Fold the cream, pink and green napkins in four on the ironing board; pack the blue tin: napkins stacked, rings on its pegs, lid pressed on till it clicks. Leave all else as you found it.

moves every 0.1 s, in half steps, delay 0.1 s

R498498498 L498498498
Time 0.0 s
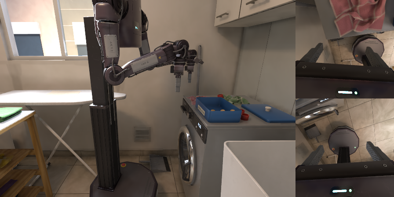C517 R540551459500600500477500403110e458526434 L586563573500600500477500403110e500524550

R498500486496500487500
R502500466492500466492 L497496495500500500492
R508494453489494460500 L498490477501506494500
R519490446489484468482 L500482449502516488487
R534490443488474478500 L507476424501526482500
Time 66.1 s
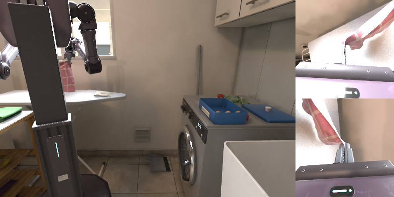C517 R334526592464578551500445584002e411525510 L286527570484578560584542467002e299524460

hold
hold
hold
hold
hold
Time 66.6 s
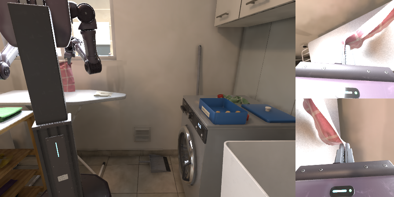C517 R334526592464578551500445584002e411525510 L286527570484578560584542467002e299524460

hold
hold
hold
hold
hold
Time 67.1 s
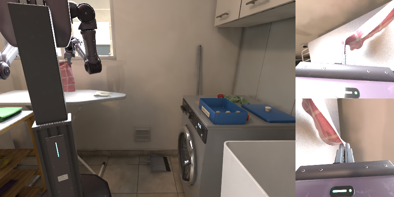C517 R334526592464578551500445584002e411525510 L286527570484578560584542467002e299524460

hold
hold
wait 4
R498494522500506500500 L496494538493508507500
R498492548500514500500 L491492578487518514500
R498492562500518500500 L488490597485522518500
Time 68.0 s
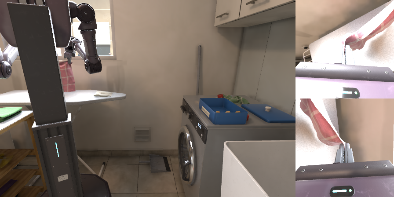C517 R333525595466578552503445584002e410524512 L286526575484580558581544462002e299524464

R498494560500516500500 L488492595485520518500
R499490557500516500500 L489488589485520518500
R498488550502516500500 L490486585485520518500
R498488550502516500500 L490486585485522518500
R498492550500516500500 L490490585487522518500
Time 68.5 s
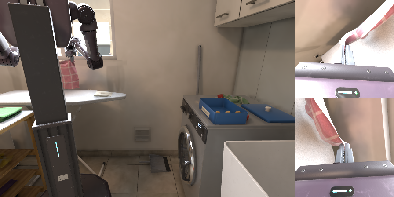C517 R332524612475578557516445582002e409519527 L282524602481586548564548440002e291510492

R500502538498514500500 L490502569485518516500
R501518520496512501500 L491516543486514514500
R502540488490508500500 L496540501487508508500
R503560460486502502500 L500560464485502504500
R501568443483502503500 L503568444488498500500
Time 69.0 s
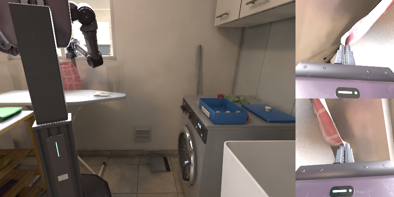C517 R332530617481582554525450583002e407516533 L279530614477590538550544425002e287494506

R502566440481504503500 L502566438492496499500
R502566438479504505500 L503566436496494499500
R502564438479506505500 L502566438496492497500
R503560434481506505500 L503562434497490491500
R505558432481506505500 L503558432498488488500
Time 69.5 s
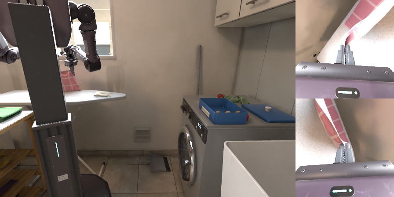C517 R333548601480589540530467590002e407522520 L280549597477592531555539426002e286505495

R506558430481508503500 L504556428498486486500
R506556428484508501500 L504554428496486485500
R506554428484508499500 L504554428494486485500
R506554428484508499500 L502554429492488485500
R508552430483506495500 L502554429490490484500
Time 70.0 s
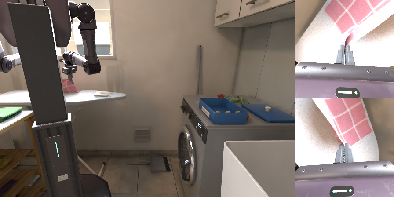C517 R335564582481595526537482591002e410525507 L281564578486596526568528433002e289517479

R508552430479504490500 L501554431486490486500
R507552432476504484500 L501552433478492488500
R507550436473504479500 L501550435471496489500
R506544442475502480500 L502544440475498490500
R507540446482500485500 L503540444479498492500
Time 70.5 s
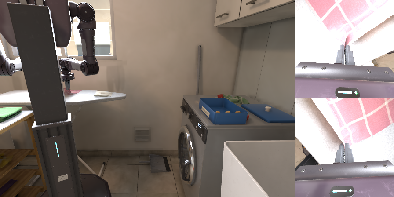C517 R336579564494600506539497592002e408526501 L282579560498600507575507435002e298521472

R507536448491500492500 L502536450
R508534453 L502532454496500499500
R507530459 L501530458
R504526464 L500528464
R503524470498500500500 L501526470
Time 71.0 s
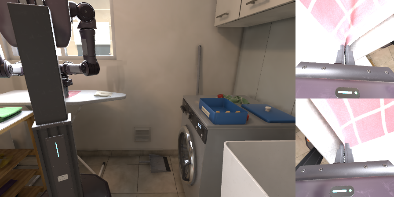C517 R338588551500600500539500592002e410526498 L282589548500600500576500435002e300524466

R504518476500500500514 L500522478500500502514
R502510486500500500500 L500514486
R503506492498500500526 L501506494500500500526
R504504488498500500500
R502500486500500500529 L501508494498500500535
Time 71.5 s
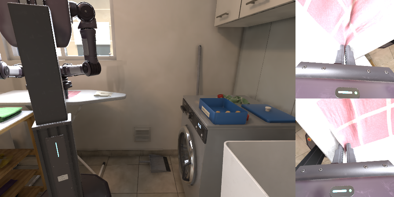C517 R338592547500600500539500592016e412526497 L282592544500600500576500435010e298524461

R501496484
R502498478 L503506496
R500498478 L503504496500500500500
R500494478 L502500498
R501480482 L502482498
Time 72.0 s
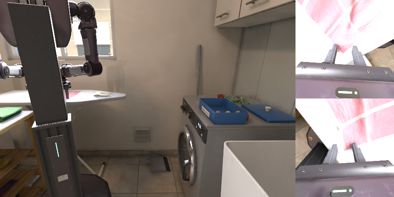C517 R338591542500600500539500592038e415526496 L282592544500600500576500435038e298524461

R502464490 L502460502500502500500
R504454513508492503500 L499448518505516505500
R504452539513482506500 L496446534511530510500
R504450560517478509500 L494446546512538512500
R504448570519476509500 L493448554514542513500
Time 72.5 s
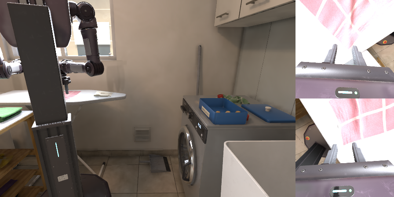C517 R339581546497600506531495595038e417526495 L281581549496600505565507424038e300524463

R504448572519474509500 L491448555516544515500
R503448569519474509503 L491446553516544515500
R503446569521474510500 L493446552516544513500
R503446569521474510500 L493446552516544513500
R503446569521474510500 L493446554516544513500
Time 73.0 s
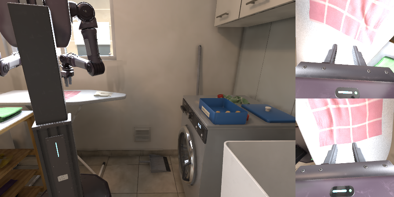C517 R339567566484596522508479597038e418526499 L279567564488597523527526407038e291521469

R504450563519476509503 L494450550514540513500
R504470539511486506500 L497468530509524508500
hold
R502498498
L501498496500500500500
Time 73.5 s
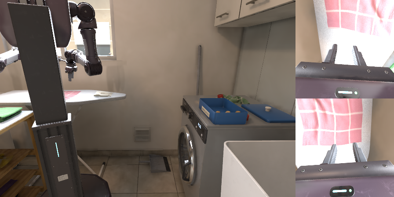C517 R339559577475592529496469595041e415526500 L277559573488593534502534406038e283517473

hold
R500500498
hold
hold
hold
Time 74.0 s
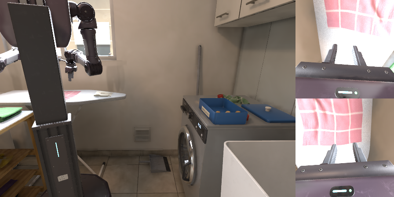C517 R339559577475592529496469595041e415526500 L277559573488593534502534406038e283517473

hold
hold
L502498498
L502496498
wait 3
R502534498489500492500 L506534501488502496500
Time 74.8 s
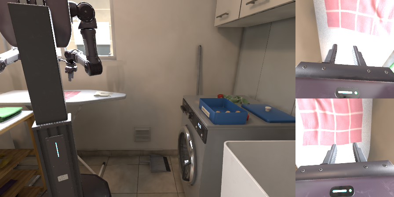C517 R339559577475592529496469595041e415526500 L277558573488593534502534406038e284517473

R506570499479500482500 L511570506475504492500
R506584501475500480500 L512584510471504491500
R506582503475502480500 L511582510471506491500
R506578499475502480500 L513580504471506491500
R509572495477500482500 L512572502473504493500
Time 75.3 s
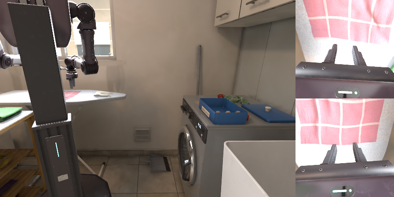C517 R340578578492599510494490599041e407525506 L279578575497599511500511401038e284512485

R507558495484500487500 L509558497483502495500
R504542499 L505540497492502497500
R502532498498500498500 L503532494
R503524496500500500491 L501524496500500500494
R500514498 L501514496500498502500
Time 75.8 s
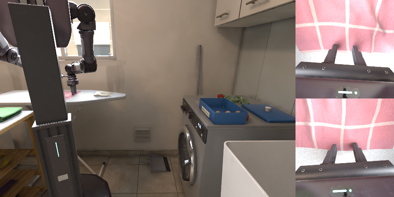C517 R341592578500600500493500600041e402524513 L281592576500600500498500400038e286504497

R500504498500502500483 L501504496502496502490
R500506498500504500500 L501504496500496500490
R500506500500504500490 L501504496498496500490
R502506498500504500490 L503504496500498500490
R502506498500504500490 L501506496500498500490
